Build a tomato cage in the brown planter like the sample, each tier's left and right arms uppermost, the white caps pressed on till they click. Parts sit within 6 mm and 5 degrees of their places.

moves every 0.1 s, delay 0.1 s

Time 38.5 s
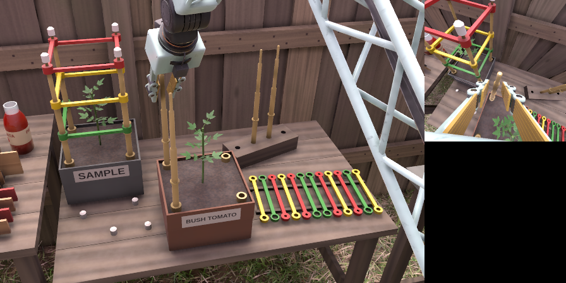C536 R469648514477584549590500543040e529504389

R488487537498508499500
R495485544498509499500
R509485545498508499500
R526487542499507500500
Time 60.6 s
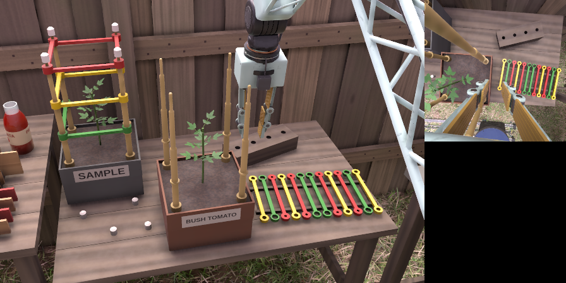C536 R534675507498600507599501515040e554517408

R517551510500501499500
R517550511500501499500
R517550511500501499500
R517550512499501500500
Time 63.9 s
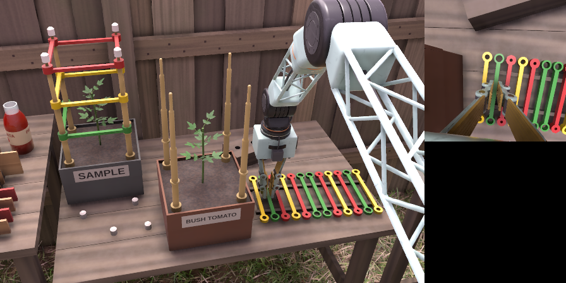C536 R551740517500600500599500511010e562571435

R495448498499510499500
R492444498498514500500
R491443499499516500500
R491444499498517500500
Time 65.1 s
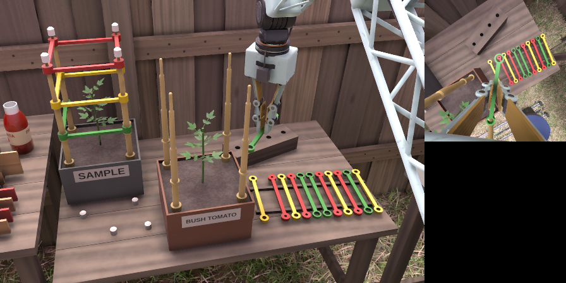C536 R542671514500600501588500452010e559525414

R483449484499516500500
R479451481499517500500
R477453478498517500500
R474456476498517500500
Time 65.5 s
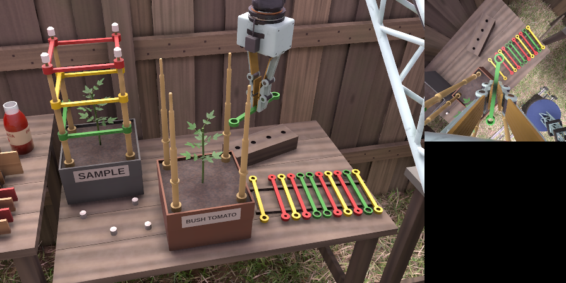C536 R535649508500600502573501432010e556511404

R473457474498517500500
R473458473499517500500
R473460471499517500500
R476461468498517501500
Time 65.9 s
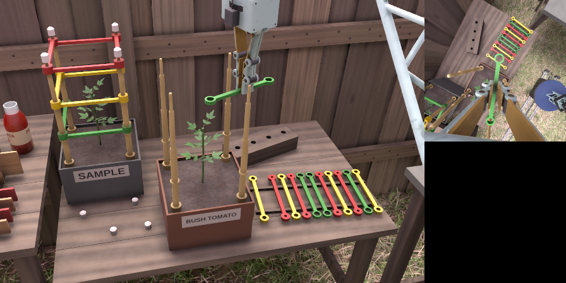C536 R524630498500600501553501415010e551499392

R480463464498517501500
R486469463498515501500
R491477465498513500500
R496488473498509500500
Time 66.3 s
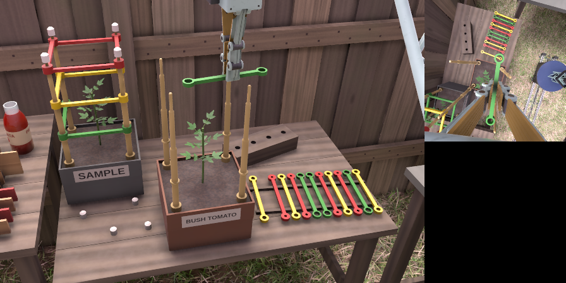C536 R514615484500600502531502405010e549487378

R499496482498505500500
R500501492498502500500
R500501498
hold
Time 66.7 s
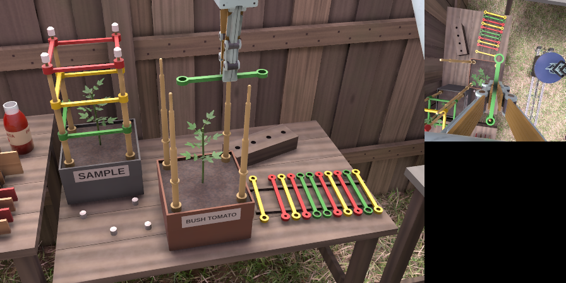C536 R513611475500600501522501402010e549482371

hold
R493501498
R486502496
R484505495
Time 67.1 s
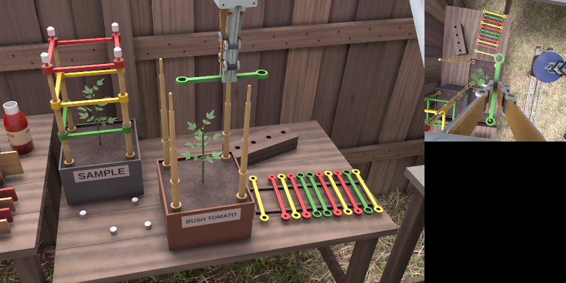C536 R512612475500600500522500402010e549483372

R486507496
R491512498
R495518499500501501500
R499529500
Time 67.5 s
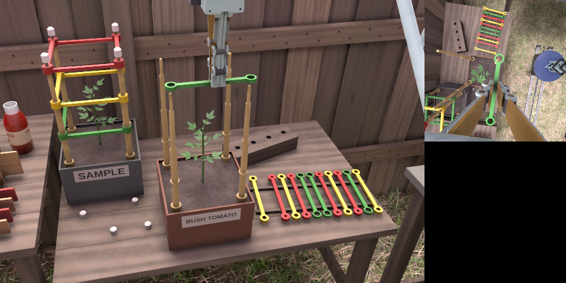C536 R506615474501600500522500402010e545484373

R500539500
R500547500
R500550500501500500500
R500552500
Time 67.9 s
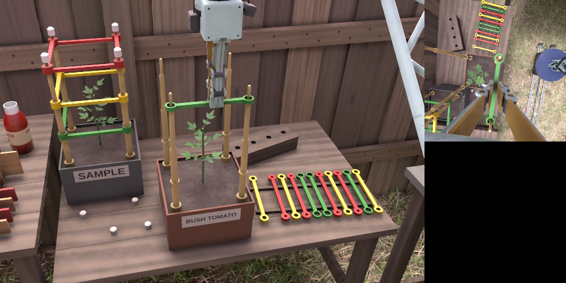C536 R506633474500600499521499402010e542491380

R500552500
R500552500
R500551500
R500552500
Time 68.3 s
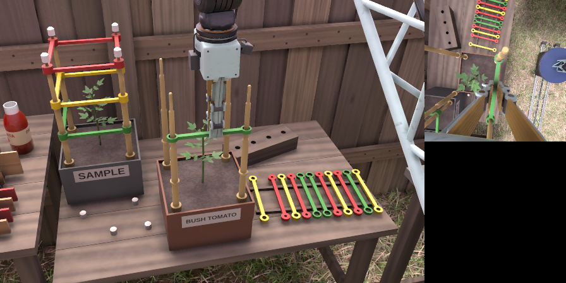C536 R506653474500600499521499402010e540497386

R501551500
R500546499
R500539500
R500528500
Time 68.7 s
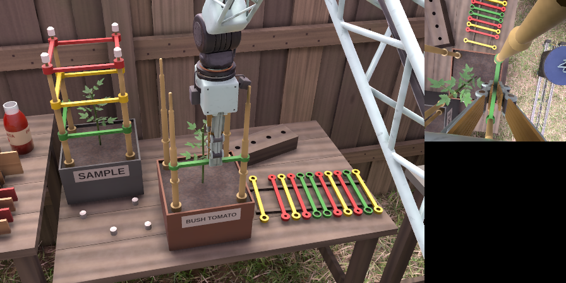C536 R506675474500600500521499402010e536508395

R500519500
R500509499
R500503500
hold
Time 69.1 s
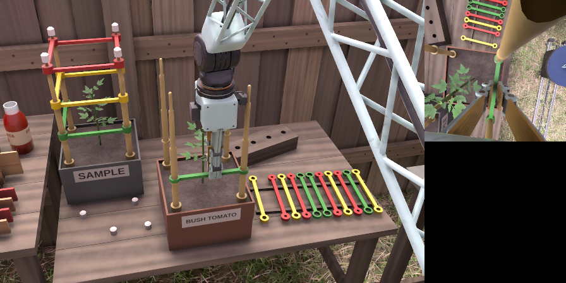C536 R506684474500600500521500402010e535512399

hold
R500501500500500500510
hold
hold
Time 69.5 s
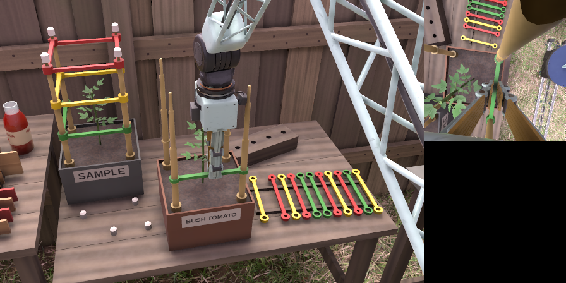C536 R506684474500600500521500402010e535513399

hold
R500498500
R500489500
R500478499500499500500
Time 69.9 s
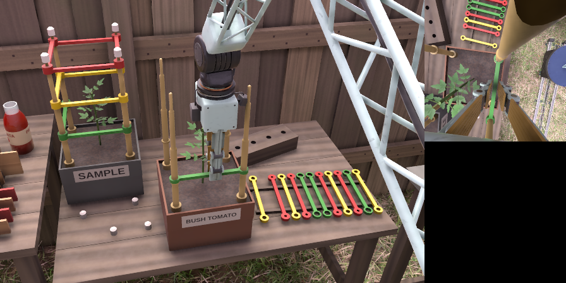C536 R506684474500600500521500402020e535512399

R501476492500497500500
R503485483500494500500
R510500473500490500500
R520511465499487499500
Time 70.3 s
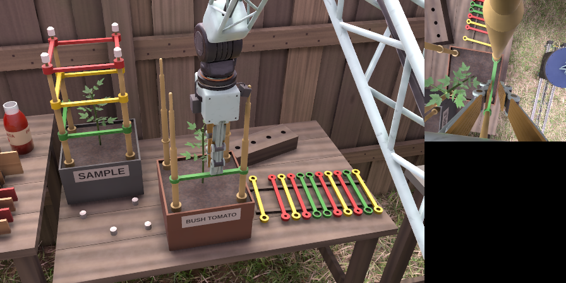C536 R507676469500600501528501404021e537504392

R531517466499485500500
R539518471499484500500
R546520481499484500500
R547521493499484499500
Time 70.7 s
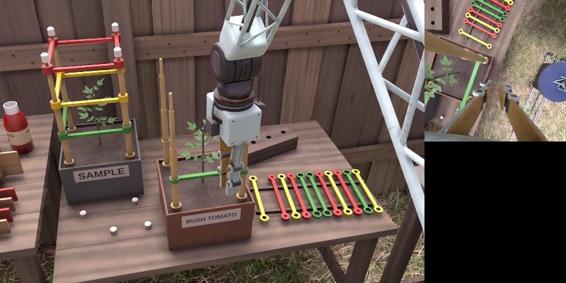C536 R518682456500600501546501411021e541501391

R546522508498483499500
R542522521499483499500
R538523531499483499500
R534521536500483499500
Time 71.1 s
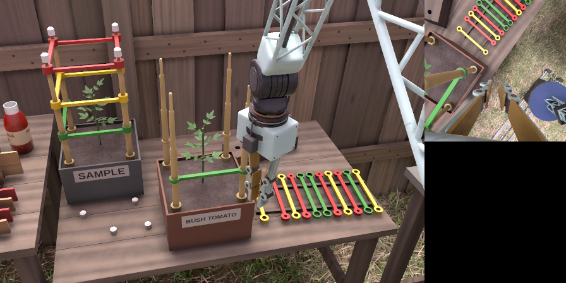C536 R537691457499600501567501425021e552505398

R531521539500484498500
R529521541501484498500
R528521542502483499500
R528520543502483499500
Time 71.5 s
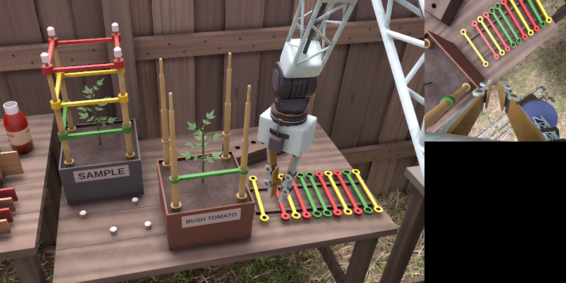C536 R551700472499600499583500444021e562517409

R527521543502484500500
R526522544502484500500
R526523544502483499500
R525522544503483499500
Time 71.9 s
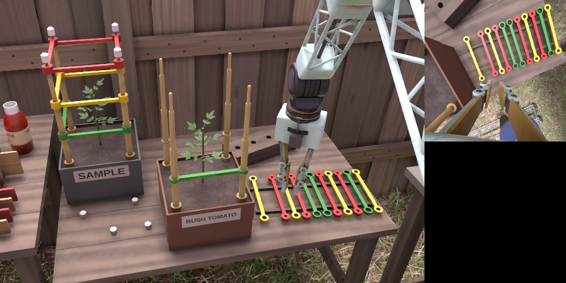C536 R564709489499600498594500467021e570531419

R525522544503483499500
R526521544503483500500
R525523544502484500500
R524524541502485500500
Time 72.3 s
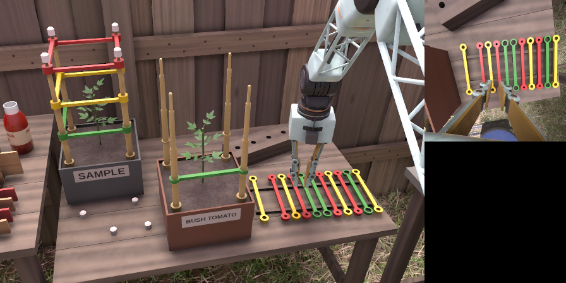C536 R576718507499600498600500492021e578547428

R518527532503488499500
R512529522503492499500
R506524512503496499500
R502517506
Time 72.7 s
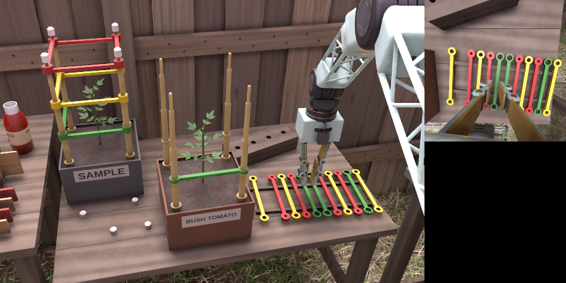C536 R584729520499600497599501510021e584566434

R499508502503500500500
hold
hold
hold
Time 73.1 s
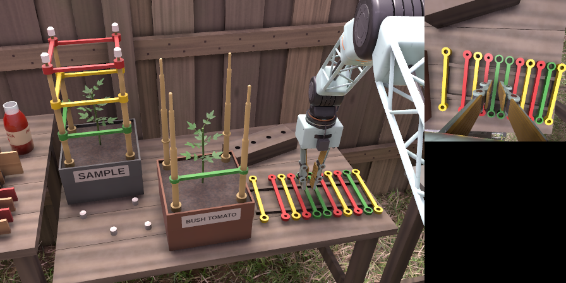C536 R585734521500600499599500511021e584569435

hold
hold
R501509500
R501517500
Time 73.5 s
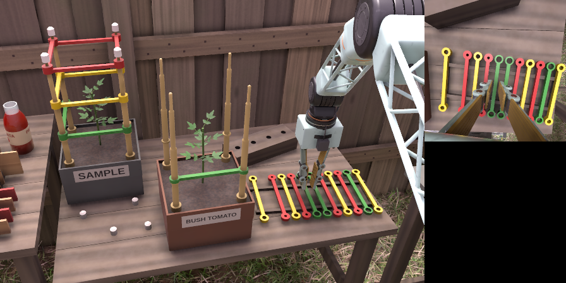C536 R585734521500600500599500511021e584568435

R500520500
R500514500
R500508500
hold
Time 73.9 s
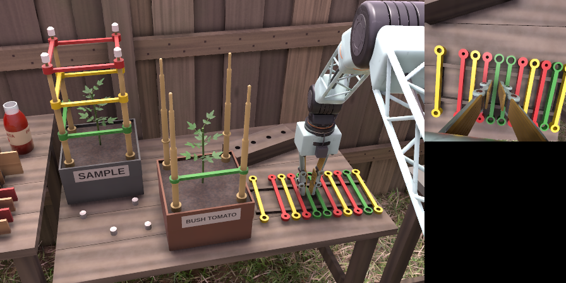C536 R585741521500600500599500511021e584574437

R500500500
hold
R500500500500499500479
hold
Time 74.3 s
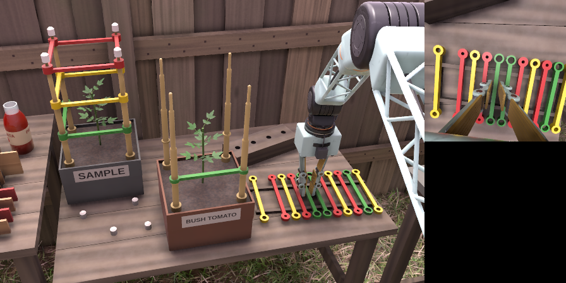C536 R585742521500600500599500511021e584574437

hold
hold
hold
hold
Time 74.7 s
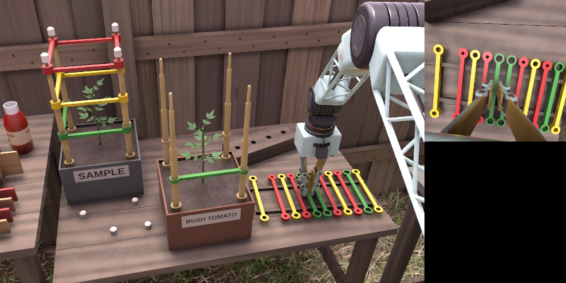C536 R585742521500600500599500512011e584575437

R500498500
R500487500
R498473500500501500500
R492459498500505500500
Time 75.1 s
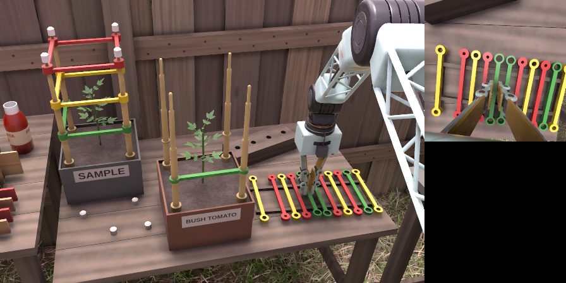C536 R585736521500600501599500512010e584570435

R484453496499509499500
R476451493499513499500
R472452492498515500500
R471451492498515500500
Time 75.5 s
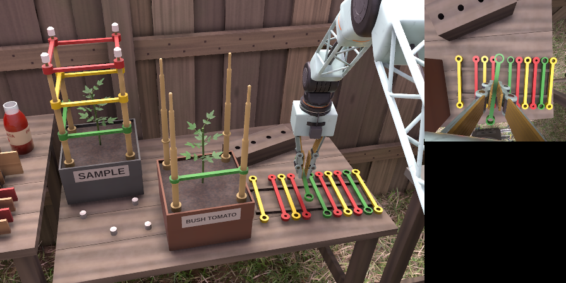C536 R577719519500600502600500497010e580557431

R472451492498515500500
R472452492498515500500
R472452492498515501500
R473451493499515501500
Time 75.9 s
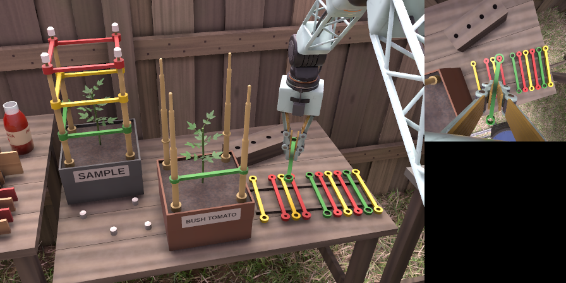C536 R565698516501600501597500475010e572541425

R473451493499515501500
R472451492498515500500
R471452492498516500500
R471452492499516500500
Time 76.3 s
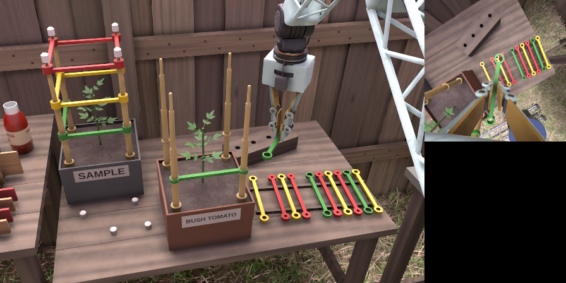C536 R553677514500600501588500453010e566528417

R472452492499515501500
R471453492499515501500
R471452492499515501500
R470453491499515500500
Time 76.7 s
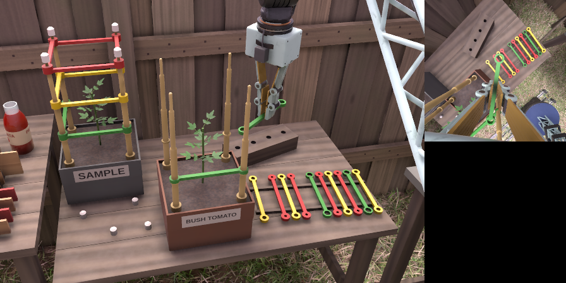C536 R539654510500600501573501432010e558514407

R470454491499515500500
R469454493499516500500
R468454495499516501500
R467455498499516501500
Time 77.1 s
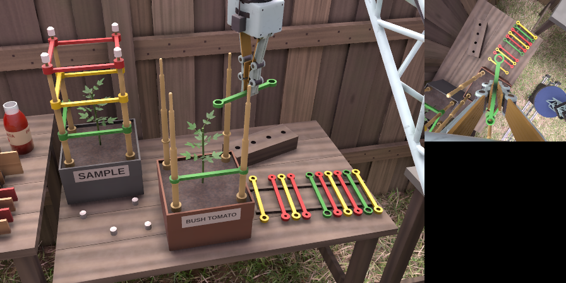C536 R526634508501600501555501417010e552507400

R466457501499516501500
R465461509499516500500
R464465517499515500500
R468474524499513501500
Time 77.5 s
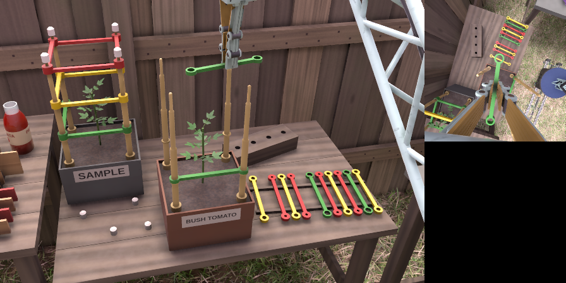C536 R513618510501600500537500407010e546508399

R473483527500511501500
R481493523501508501500
R488501515501504501500
R495502508501502501500
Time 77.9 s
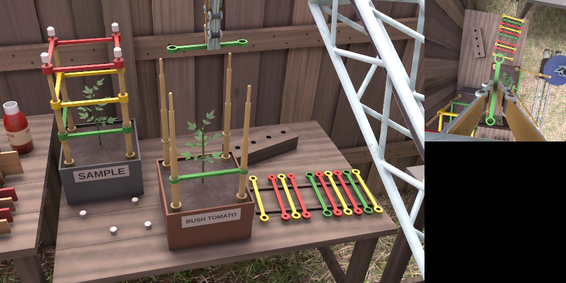C536 R503611520501600499523499403010e540522408

hold
hold
hold
R494501499
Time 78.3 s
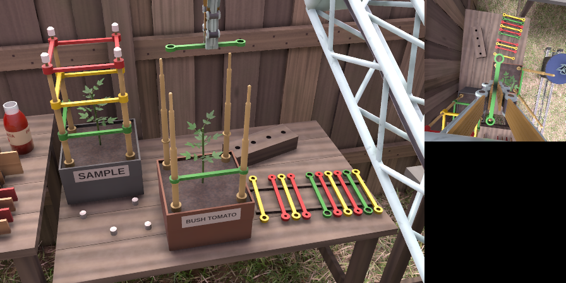C536 R503611521500600500522500402010e539525409

R488502497
R484504496
R486507496
R491512498
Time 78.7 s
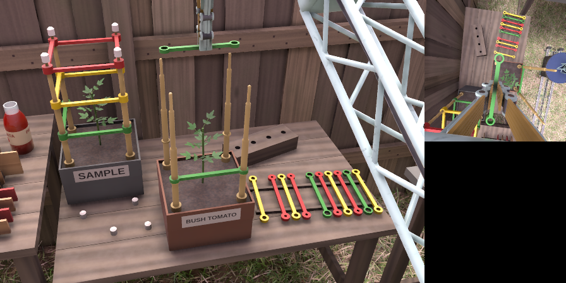C536 R498613520500600500522500402010e537525409

R496519499
R499529500500499501500
R500539500
R500547500
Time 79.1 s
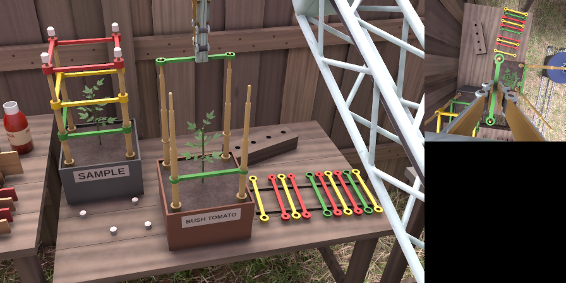C536 R496622520500600500523500403010e535527409

R500551500
R500552501
R500551501
R500551500
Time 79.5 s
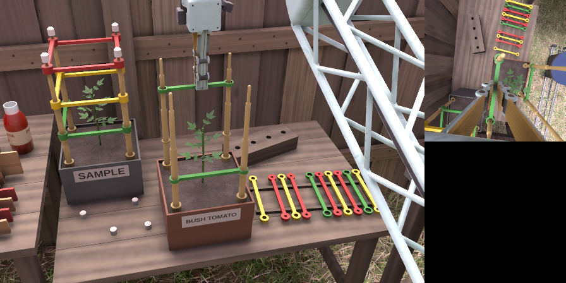C536 R496647520500600499523499403010e534533413

R500551500
R500551500
R500552500
R500546500
